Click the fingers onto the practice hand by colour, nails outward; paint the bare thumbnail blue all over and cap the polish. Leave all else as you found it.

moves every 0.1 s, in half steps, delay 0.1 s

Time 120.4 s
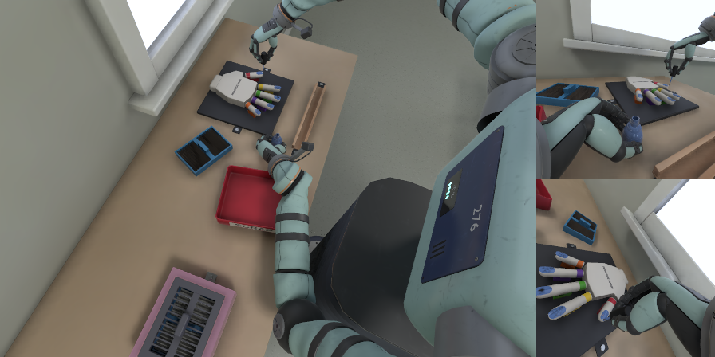C564 R503657422500600500401500485009t513526605i520547605m505548605e586582404 L513676360532563571591500459025t513481604i519444606m503444605e521645245

R482478502
R482484502
R489490500
hold
hold
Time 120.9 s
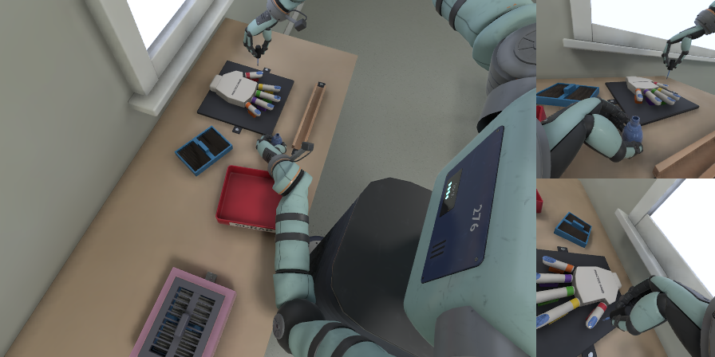C564 R499654423500600500401500485009t513526605i520547605m505548605e584582403 L513676360532563571591500459025t513481604i519444606m503444605e521645245

hold
R503494490
R504488482e503482501
R508482470500496500500
R511480458500488500500
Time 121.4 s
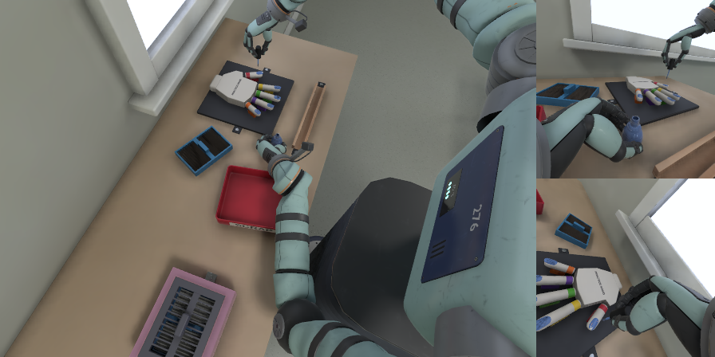C564 R499653421500600500401500484009t513526605i520547605m505548605e585578404 L513676360532563571591500459025t513481604i519444606m503444605e521645245

R513482447502476499500
R516488437503466501500
R517492435501456502500
R517494433500450500500
R516494431500448500500
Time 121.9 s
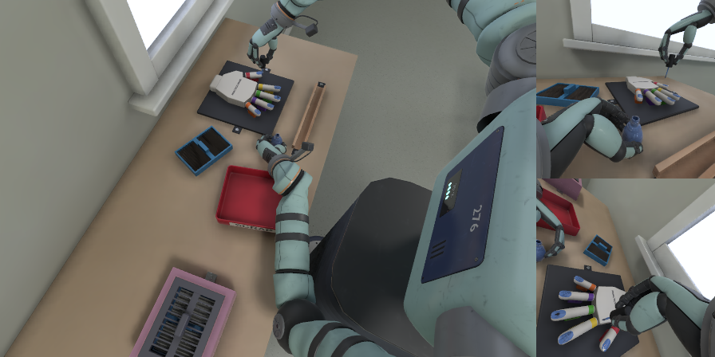C564 R503650405499600502410499455009t513526605i520547605m505548605e589577404 L513676360532563571591500459025t513481604i519444606m503444605e521645245

R518496430501448502500
R518496430501446502500e491508499
R518496430500446500500e484504497
R516496431500448500500
R516494431501448502500
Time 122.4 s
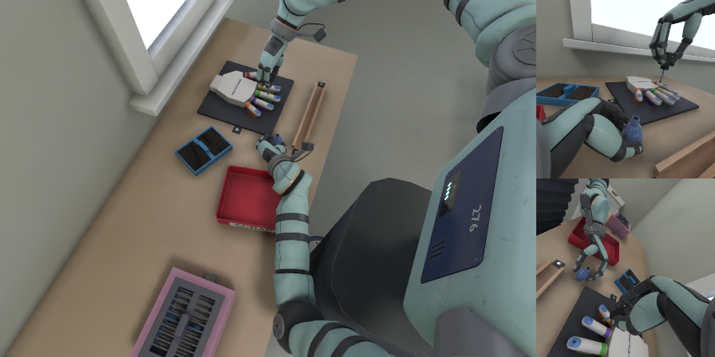C564 R508650387497600501443499418009t513526605i520547605m505548605e587579404 L513676360532563571591500459025t513481604i519444606m503444606e521645245

R518496430501448502500
R517496433501450502500
R515498435500458500500
R515500440500466500500
R513502447500480500500e482502496
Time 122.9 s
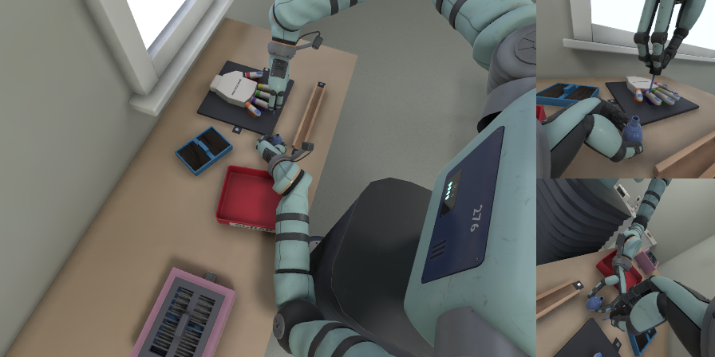C564 R512650369495600500485500401009t513526605i520547605m505548605e582582403 L513676360532563571591500459025t513481604i519444606m503444606e521645245

R511504454500490500500t499518494
R510504467
R505502479
hold
hold
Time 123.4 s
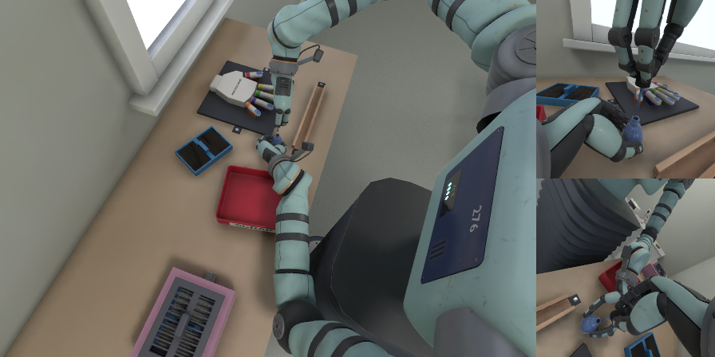C564 R514651360494600500492500400009t511526605i520547605m505549605e581582402 L513676360532563571591500459025t513481604i519444606m503444606e521645245

R501496497
Rt502518494
R501498497
R501502497
R501508497499500498500
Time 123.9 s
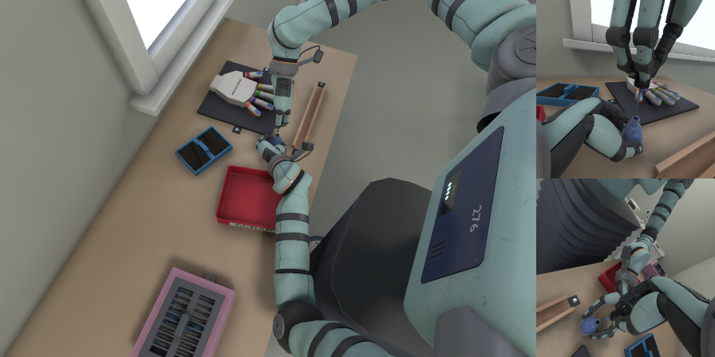C564 R514651360494600500492499400009t511526605i520547605m505549605e581582402 L513676360532563571591500459025t513481604i519444606m503444606e521645245

R501512497
R501512497
R501510497
R501506497
R501502497
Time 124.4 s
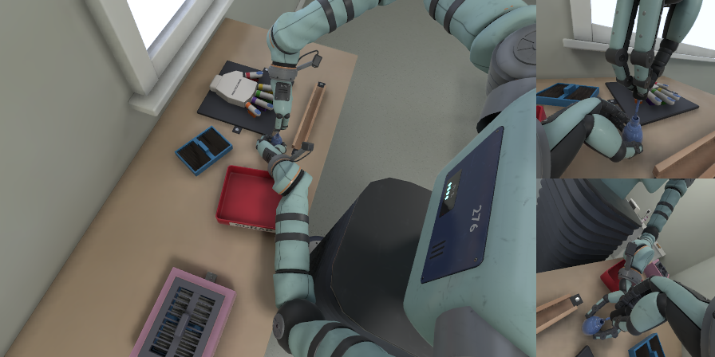C564 R514655360495600499492499400009t511526605i520547605m505549605e580584402 L513676360532563571591500459025t513481604i519444606m503444606e521645245

hold
hold
R501504497
R501512497t503519494
R501520497
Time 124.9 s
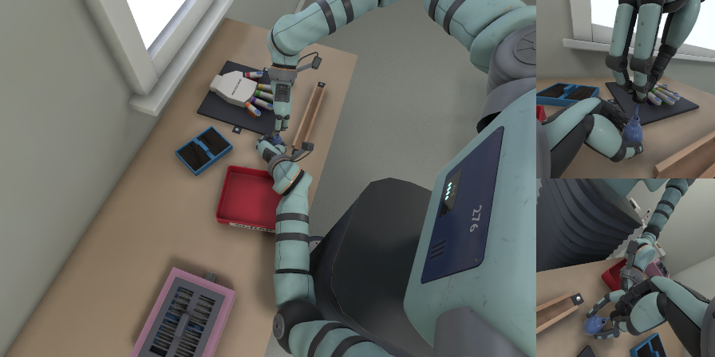C564 R514657360495600499492499400009t511526605i520547605m505549605e580586402 L513676360532563571591500459025t513481604i519444606m503444606e521645245

R501524497
R501520497
R501514497
hold
R502508499501500497500
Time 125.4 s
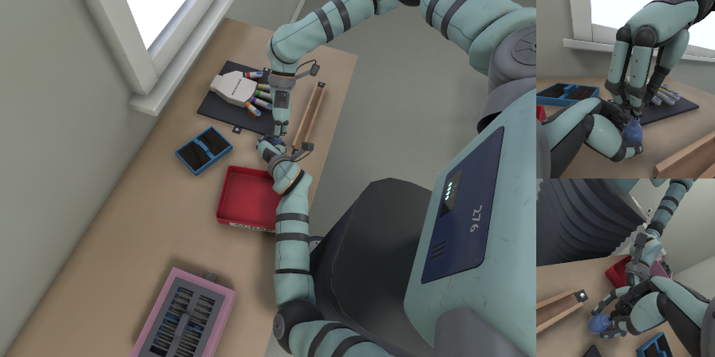C564 R514661360495600499492499400009t512526605i520546605m505548605e579588401 L513676360532563571591500459025t513481604i519444606m503443606e521645245

hold
hold
R501506497
R501500497
R502488499
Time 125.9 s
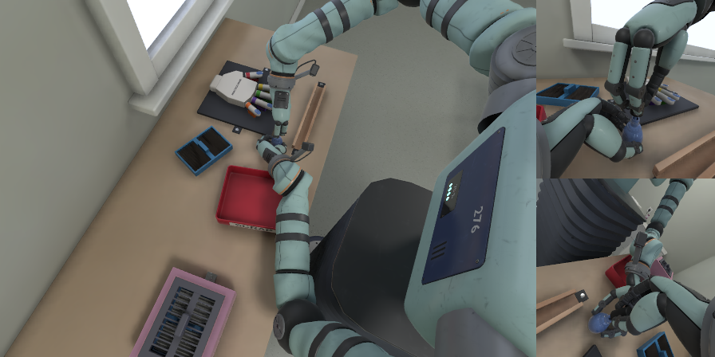C564 R514661360496600500492499400009t512526605i520546605m505548605e579588401 L513676360532563571591500459025t513481604i519444606m503444606e521645245

R502472499
R501460497e501474504
R502458495
R501464496
R501474497
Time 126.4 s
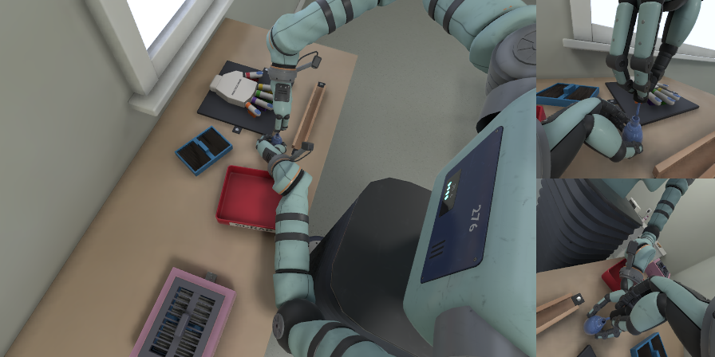C564 R514654360496600500492500400009t512526605i520547605m505548605e580583402 L513676360532563571591500459025t513481604i519444606m503444606e521645245

R501486497
R501494497
hold
hold
R499502498
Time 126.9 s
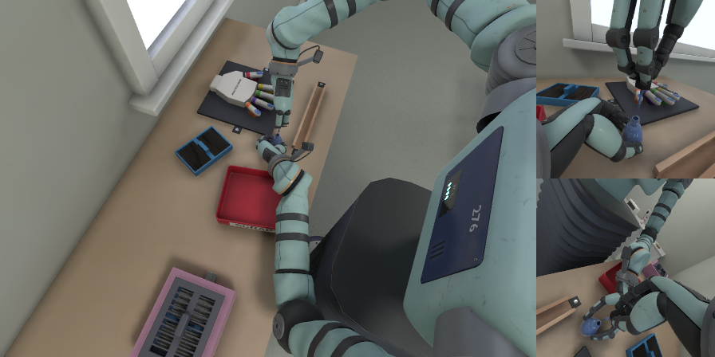C564 R514651360496600500492499400009t512526605i520547605m505548605e580582402 L513676360532563571591500459025t513481604i519444606m503444606e521645245

R499508498
R499510498501500502500
R499512498
R499510498
R501508497
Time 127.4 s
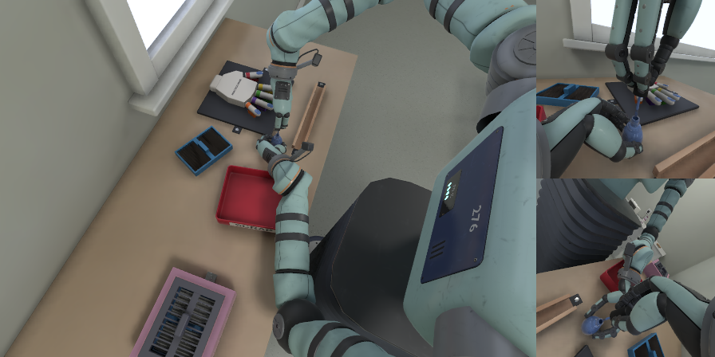C564 R514655360495600500492499400009t512526605i520547605m505548605e580584402 L513676360532563571591500459025t513481604i519444606m503444606e521645245

hold
R501498497
hold
hold
R501504497
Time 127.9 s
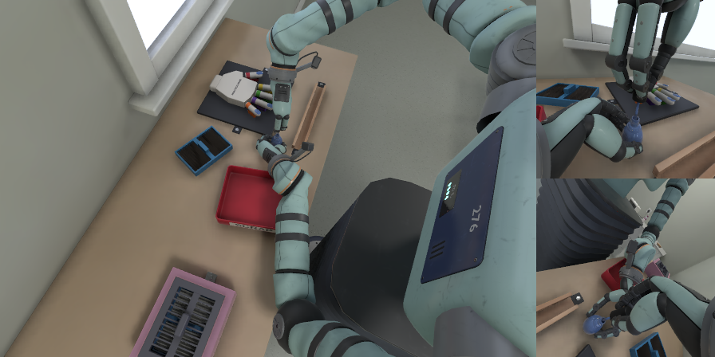C564 R514656360495600500492499400009t512526605i520547605m505548605e580584402 L513676360532563571591500459025t513481604i519444606m503444606e521645245

R501512497
R501520497
R499524498
R499520498
R501514497
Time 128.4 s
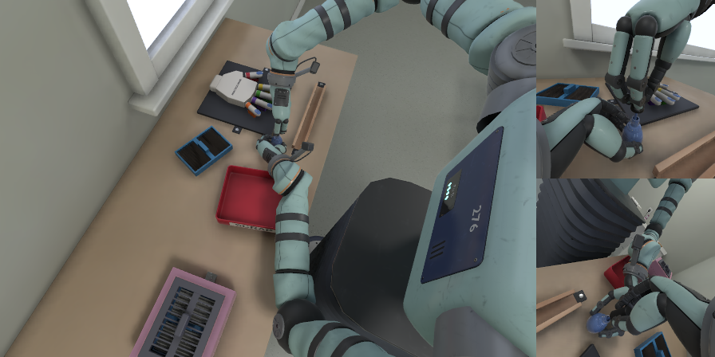C564 R514661360496600500492499400009t512526605i520547605m505548605e579588401 L513676360532563571591500459025t513481604i519444606m503444606e521645245

R501506497
hold
hold
hold
R501494497
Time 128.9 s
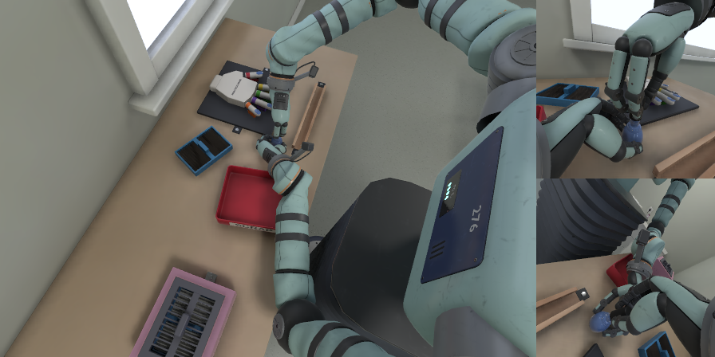C564 R514663360495600500492499400009t512526605i520547605m505548605e579589401 L513676360532563571591500459025t513481604i519444606m503444606e521645245

R501490497
R501478497
R501466497
R501460497e501474504
R501460497
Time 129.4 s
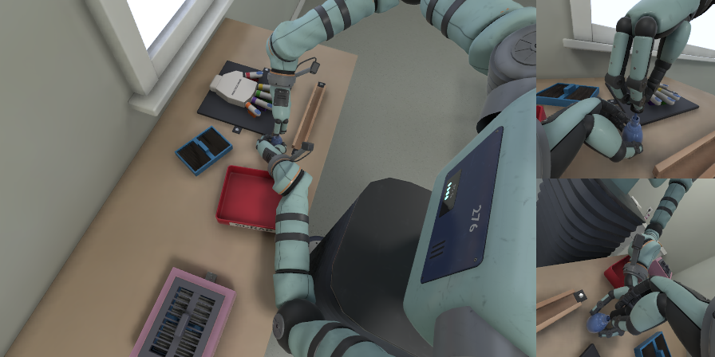C564 R514658360495600500492500400009t512526605i520547605m505548605e579585402 L513676360532563571591500459025t513481604i519444606m503444606e521645245

R501466497
R501474497
R501484497
hold
hold
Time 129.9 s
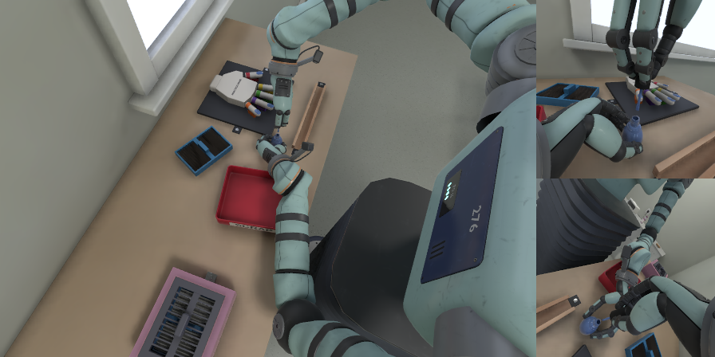C564 R514651360495600500492500400009t512526605i520547605m505548605e580582402 L513676360532563571591500459025t513481604i519444606m503444606e521645245

hold
R499496504
R496494514
R493490528500504500500
R491488541499510498500
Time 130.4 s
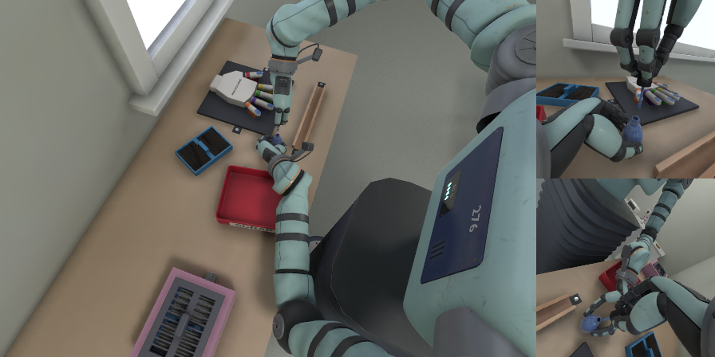C564 R513651363495600500492499400009t512526605i520547605m505548605e581582402 L513676360532563571591500459025t513481604i519444606m503444606e521645245

R487490553499522498500
R484494558499534498500
R485496560501542497500
R484496563501548497500
R485498565499552498500e514490504
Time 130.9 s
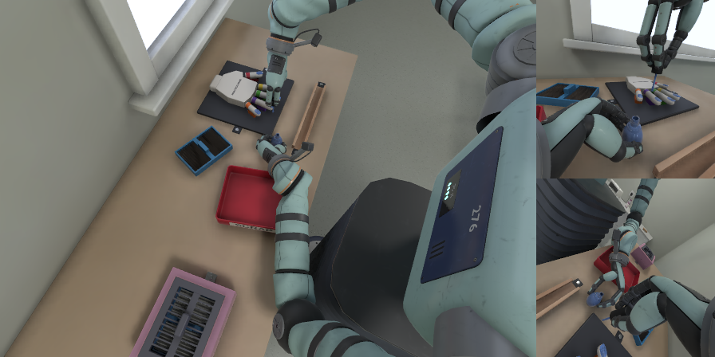C564 R510650377498600500468499405009t512526605i520547605m505548605e584581403 L513676360532563571591500459025t513481604i519444606m503444606e521645245

R484500563499552498500
R484498563501552497500
R484496563501552497500
R484496563500552500500
R486498562501552502500
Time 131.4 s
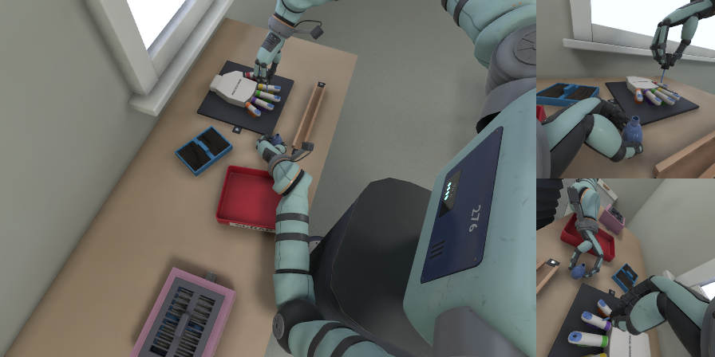C564 R505650397501600499423500436009t512526605i520547605m505548605e588579404 L513676360532563571591500459025t513481604i519444606m503444606e521645245

R486498562502550499500
R486498562502550499500e491488499
R484502558503544501500
R485506554503534501500
R489512546502522499500
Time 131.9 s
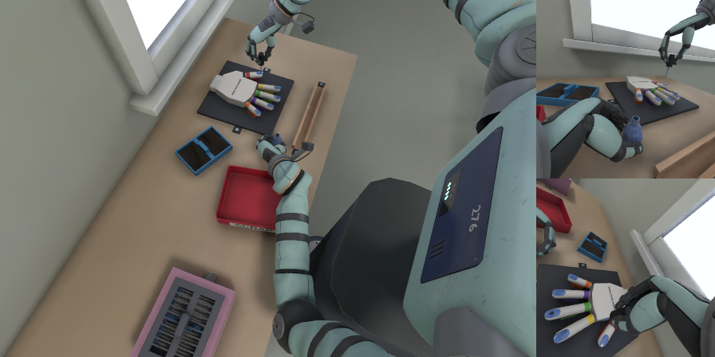C564 R500651415500600499403500476009t512526605i520547605m505548605e586578404 L513676360532563571591500459025t513481604i519444606m503444606e521645245

R494514536502510499500
R495510523
R498506511
R499500504
hold
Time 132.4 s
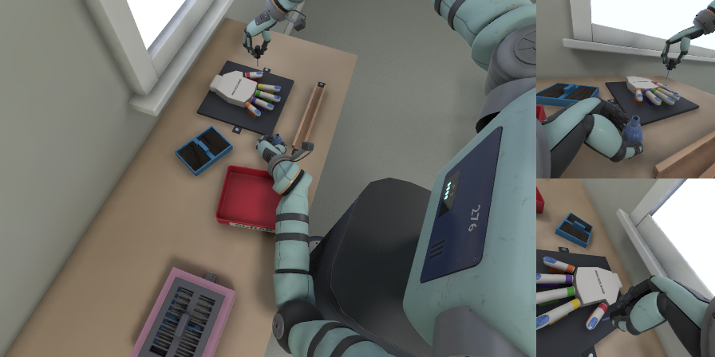C564 R498655423501600500401501484009t512526605i520547605m505548605e582582403 L513676360532563571591500459025t513481604i519444606m503444606e521645245

hold
R506502492500502500500
R509508488
R510512486
R508514487
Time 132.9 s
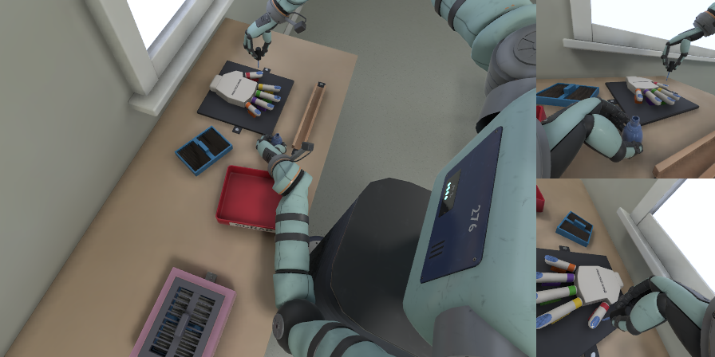C564 R499656422501600500401500485009t512526605i520547605m505548605e584582403 L513676360532563571591500459025t513481604i519444606m503444606e521645245

R506510492
R502506495
hold
hold
R508500499
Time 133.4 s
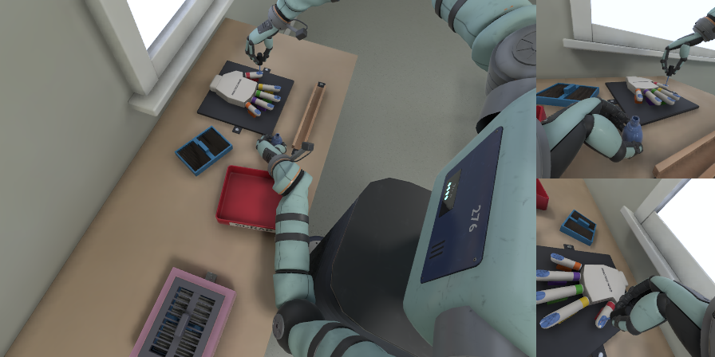C564 R500659421500600500401500485009t512526605i520547605m505548605e584583403 L513676360532563571591500459025t513481604i519444606m503444606e521645245

R513500500
R515500501
R515500501
R510500499
R506498498
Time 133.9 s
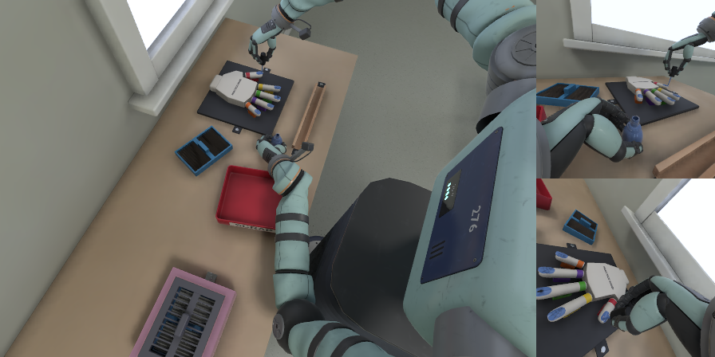C564 R503659421500600500401500485009t512526605i520547605m505548605e586583404 L513676360532563571591500459025t513481604i519444606m503444606e521645245

R503492497
R499486498
R490478501
R482476504
R480480503
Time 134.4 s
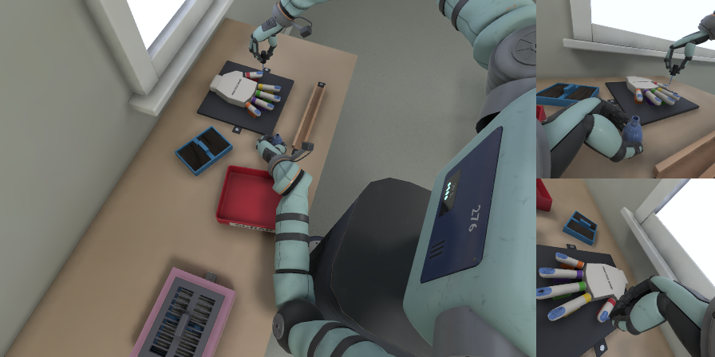C564 R502656422500600500401500484009t512526605i520547605m505548605e585581404 L513676360532563571591500459025t513481604i519444606m503444606e521645245

R480486503
R488490502
R497494499
hold
hold
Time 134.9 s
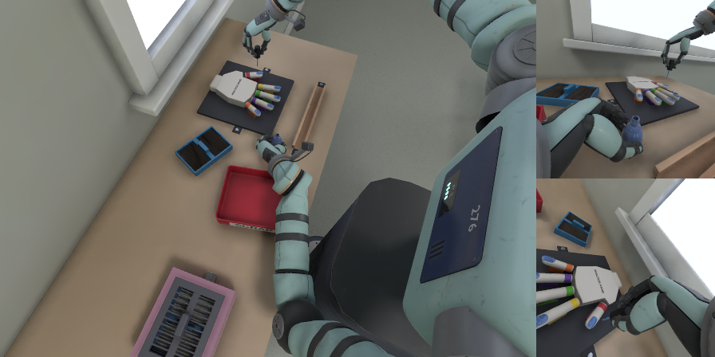C564 R498654423501600500401501484009t512526605i520547605m505548605e583582403 L513676360532563571591500459025t513481604i519444606m503444606e521645245

R506502492e496496499
R509508488
R510514486
R510518486
R507512491
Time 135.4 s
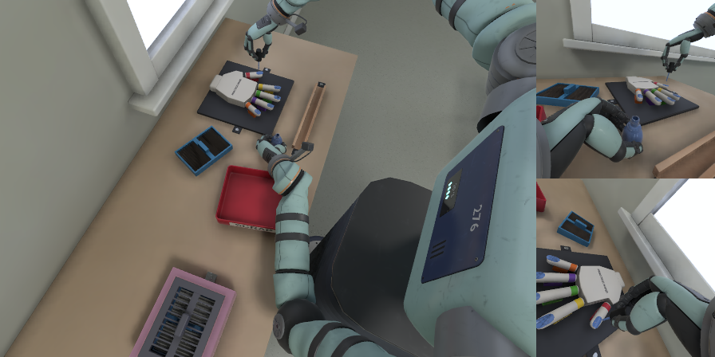C564 R500658421501600500401500485009t512526605i520547605m505548605e584582403 L513676360532563571591500459025t513481604i519444606m503444606e521645245

R502506495
R501500497
hold
R504500499
R508500499
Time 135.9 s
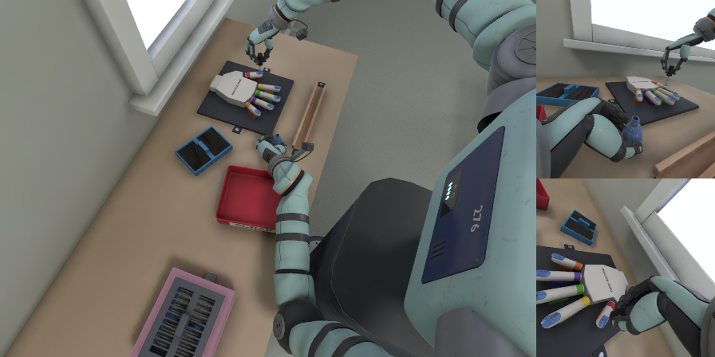C564 R500659421500600500401500485009t512526605i520547605m505548605e584582403 L513676360532563571591500459025t513481604i519444606m503444606e521645245

R510500499
R508500499
R506500500
hold
R504494499
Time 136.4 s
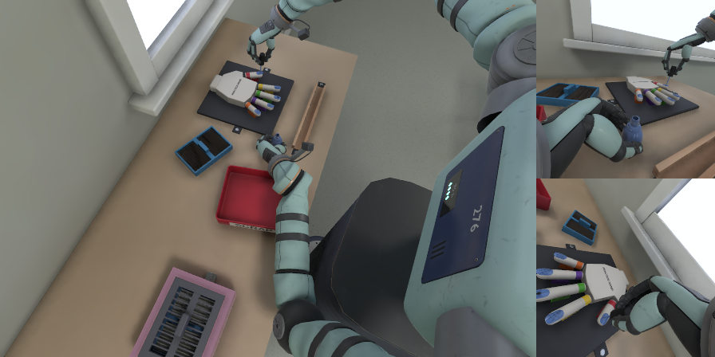C564 R502659421500600500401500484009t512526605i520547605m505548605e585582403 L513676360532563571591500459025t513481604i519444606m503444606e521645245

R502488499
R494478502
R489476504
R485480505
R485484505
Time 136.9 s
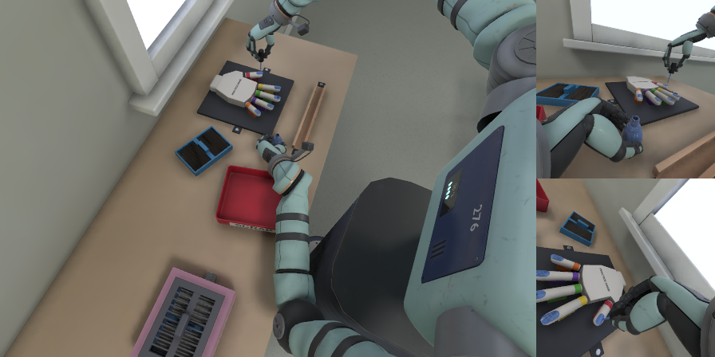C564 R500656422501600500401500484009t512526605i520547605m505548605e584581403 L513676360532563571591500459025t513481604i519444606m503444606e521645245

R491490503
hold
hold
hold
R501502496
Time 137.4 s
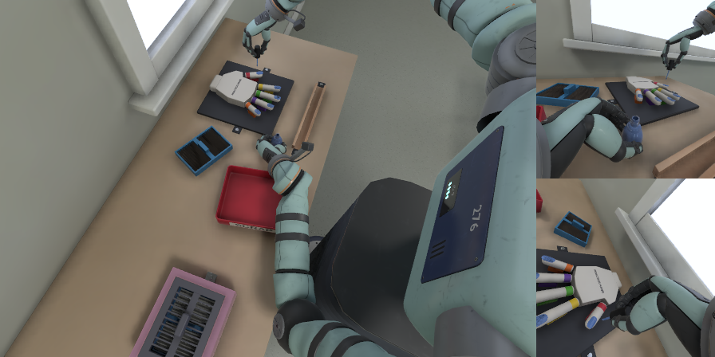C564 R498654423501600500401500484009t512526605i520547605m505548605e582581403 L513676360532563571591500459025t513481604i519444606m503444606e521645245

R499508492
R499514492
R499516492
R500512494
R501506496
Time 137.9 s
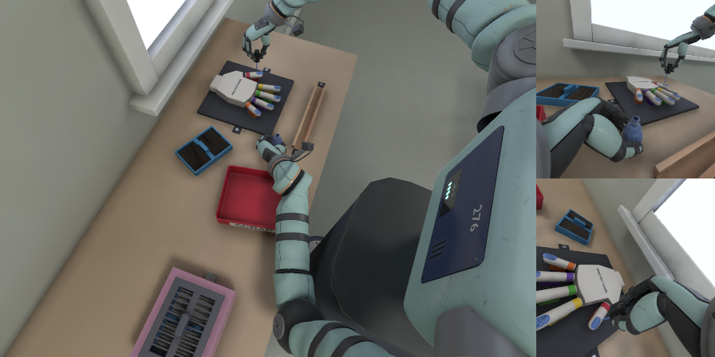C564 R498658422501600500401500485009t512526605i520547605m505548605e581584402 L513676360532563571591500459025t513481604i519444606m503444606e521645245

hold
R503498497
R508498497
R512498498
R513498500
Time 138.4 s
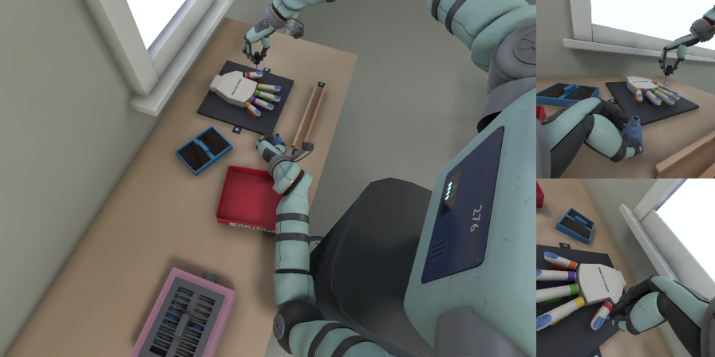C564 R499659422500600500401500485009t512526605i520547605m505548605e582584403 L513676360532563571591500459025t513481604i519444606m503444606e521645245

R513498500
R515498499
R515498499
R515498499
R512498498500500500500
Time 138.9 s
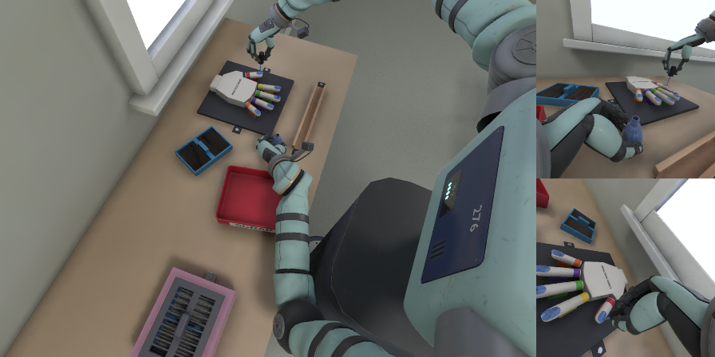C564 R502659423500600500401500484009t513526605i520547605m505548605e585583403 L513676360532563571591500459025t513481604i519444606m503444606e521645245

R508498497
hold
R501490497
R499482498
R491478499
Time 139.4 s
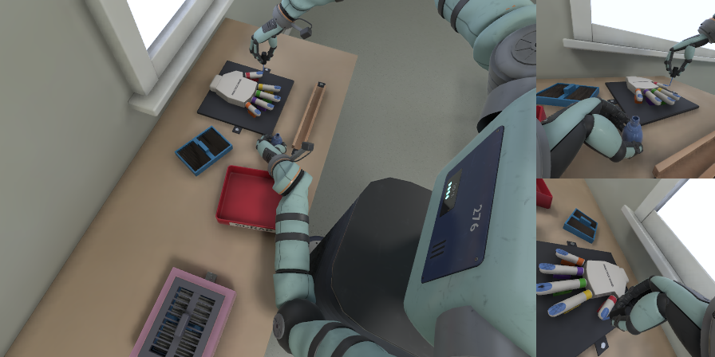C564 R503659423500600500401500484009t513526605i520547605m505548605e586582404 L513676360532563571591500459025t513481604i519444606m503444606e521645245

R483476500
R478480499
R480486498
R489490500
hold
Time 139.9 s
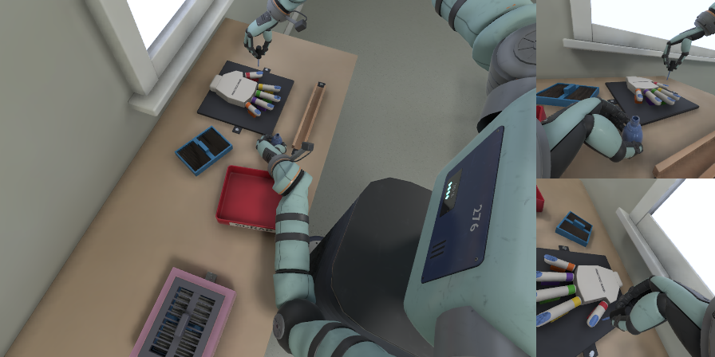C564 R498655423500600500401500484009t513526605i520547605m505548605e583582403 L513676360532563571591500459025t513481604i519444606m503444606e521645245

R501496497
hold
R501496496
R503492490e498490501
R505488483
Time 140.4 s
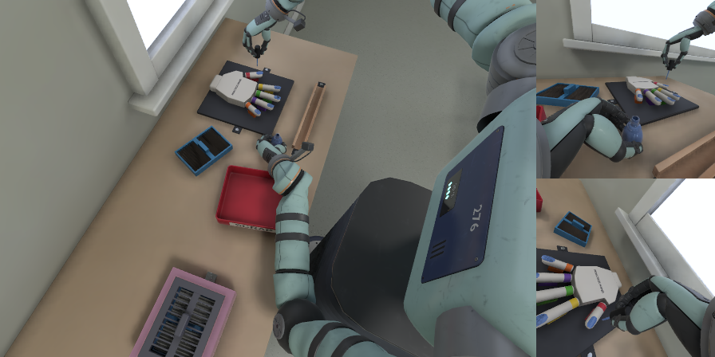C564 R498654423500600500401500484009t513526605i520547605m505548605e583581403 L513676360532563571591500459025t513481604i519444606m503444606e521645245

R508484470500494500500
R513480457500488500500
R514482444500476500500
R516486437503464501500t500520493i499494498
R517490433503456501500
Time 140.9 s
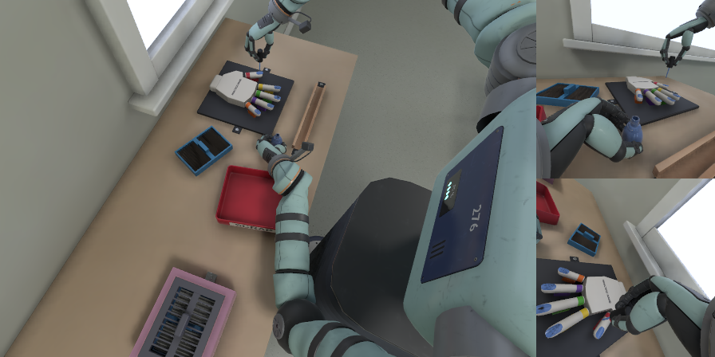C564 R501651413500600501404500471009t513526605i520547605m505548605e588577404 L513676360532563571591500459025t513481604i519444606m503444606e521645245

R516492431502450499500
R517496428502448499500
R517496428500448500500e491506499
R518494430501446502500e487502498
R518494430501446502500
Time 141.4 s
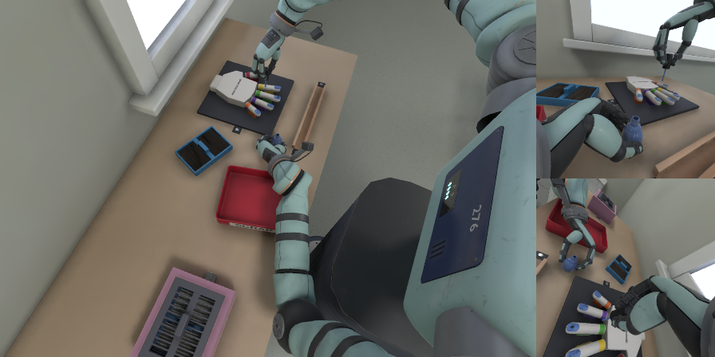C564 R506650394498600503428501430009t512526605i520547605m505548605e588578404 L513676360532563571591500459025t513481604i519444606m503444606e521645245

R518496430501448502500
R518496430501448502500
R518496430503448501500
R517496433503450501500
R515496435500458500500t502519494i498494498
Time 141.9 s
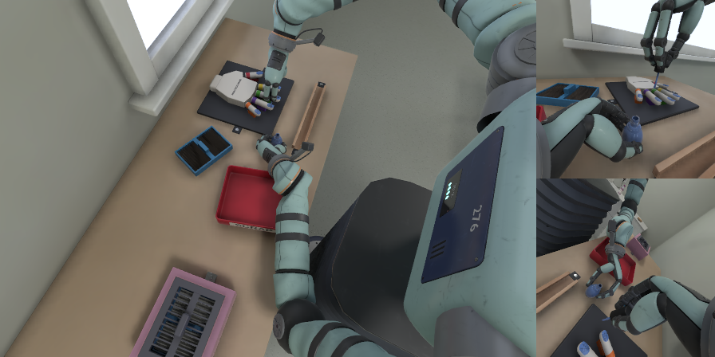C564 R510650376495600503471501404009t512526605i520547605m505548605e584580403 L513676360532563571591500459025t513481604i519444606m503444606e521645245

R514500438500468500500
R515504446500480500500
R512504456500490500500
R508502468
R505500479
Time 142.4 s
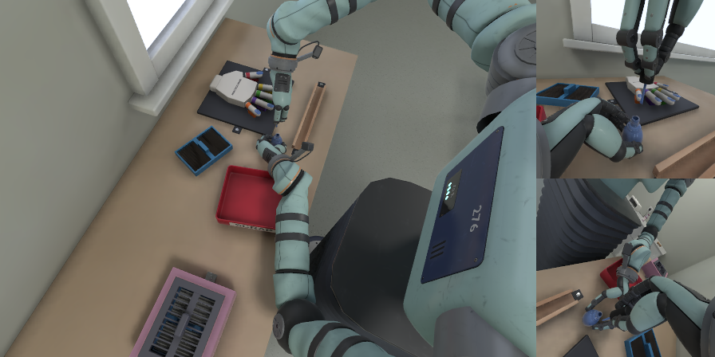C564 R514651361494600502492502400009t512526605i520547605m505548605e581582402 L513676360532563571591500459025t513481604i519444606m503444606e521645245

Re496496499
hold
R501498497
hold
hold
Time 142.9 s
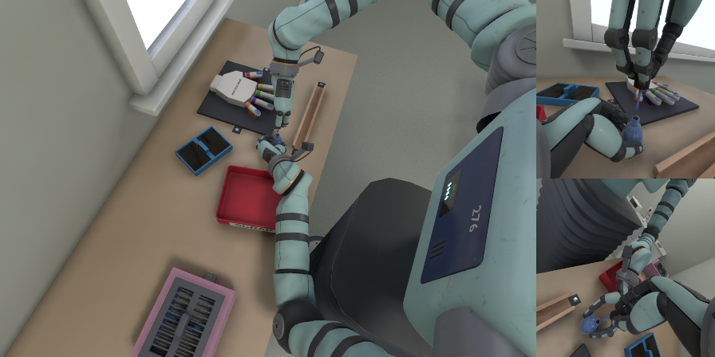C564 R514651360494600502492501400009t512526605i520547605m505548605e580581402 L513676360532563571591500459025t513481604i519444606m503444606e521645245

R501502497
R502506499499500498500
R502510499
R501512497
R501510497
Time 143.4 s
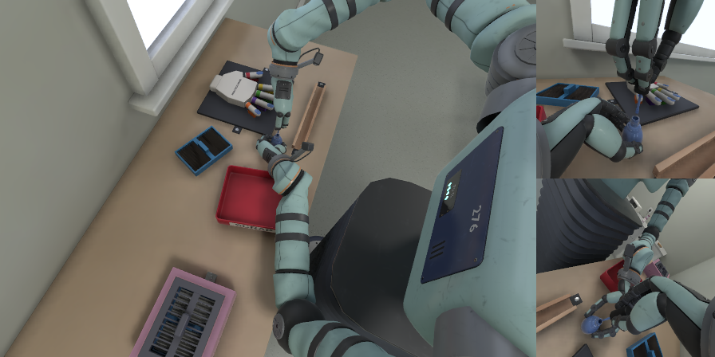C564 R514654360495600501492501400009t512526605i520547605m505548605e580583402 L513676360532563571591500459025t513481604i519444606m503444606e521645245

R501506497
R501502497
hold
hold
R499504498
